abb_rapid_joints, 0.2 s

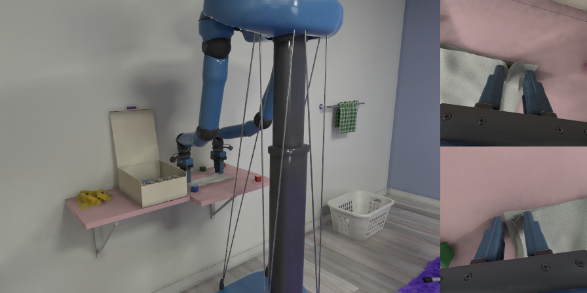R joints -16 16 63 1 -81 -76, 498 -92 20, -6 0 -100, -100 -5 6, 30. L joints -9 11 70 1 -83 -78, 483 150 21, -6 0 -100, 100 5 -6, 30. Torso joints 824. Base. Camera -946 1002 556, 78 -59 -21, -61 -79 -1
T_ROB_R: MoveAbsJ [-16.4,15.7,62.6,0.8,-80.9,-76.4], vmax, fine, tool0;
T_ROB_R: g_MoveTo 29.9;
T_ROB_L: MoveAbsJ [-9.2,10.5,69.8,0.6,-82.9,-78.0], vmax, fine, tool0;
T_ROB_L: g_MoveTo 29.8;
Set_torso [823.6];
Set_base [0.0,0.0,0.0];

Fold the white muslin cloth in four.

T_ROB_R: MoveAbsJ [-16.4,15.9,62.3,0.5,-79.8,-76.3], vmax, fine, tool0;
T_ROB_L: MoveAbsJ [-9.2,10.8,69.3,0.4,-81.8,-78.0], vmax, fine, tool0;
Set_base [-0.1,-0.1,0.0];
